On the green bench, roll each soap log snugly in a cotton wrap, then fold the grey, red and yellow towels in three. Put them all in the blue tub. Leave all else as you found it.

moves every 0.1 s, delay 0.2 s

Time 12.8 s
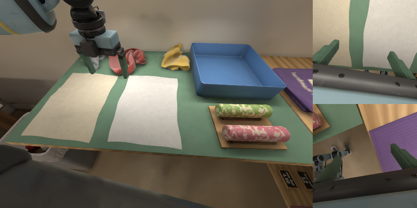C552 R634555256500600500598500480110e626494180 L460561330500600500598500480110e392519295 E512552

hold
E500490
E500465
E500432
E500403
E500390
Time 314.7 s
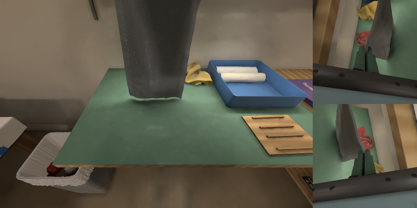C545 R530501359447571546499445584003e594505281 L473501359553571546500555416003e410512285 E500545

hold
hold
hold
hold
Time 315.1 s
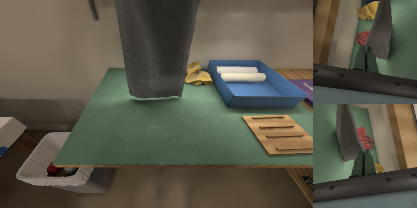C545 R529501359447571546499445584003e594505281 L473501359553571546500555416003e410512285 E500545

hold
hold
hold
hold
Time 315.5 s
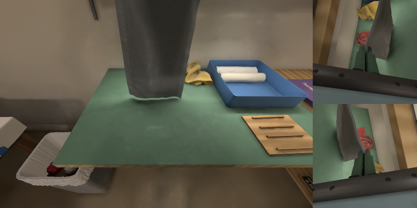C545 R529501359447571546499445584003e594505281 L473501359553571546500555416003e410512285 E500545

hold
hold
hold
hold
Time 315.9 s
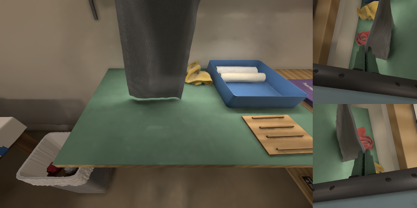C545 R529501359447571546499445584003e594505281 L473501359553571546500555416003e410512285 E500545

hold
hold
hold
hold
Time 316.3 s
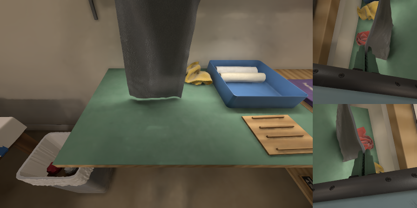C545 R529501359447571546500445584003e594505281 L473501359553571546500555416003e410512285 E500545

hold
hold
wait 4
R500504496499500500500 L500504496499500500500
R500508492 L500507492498500500500
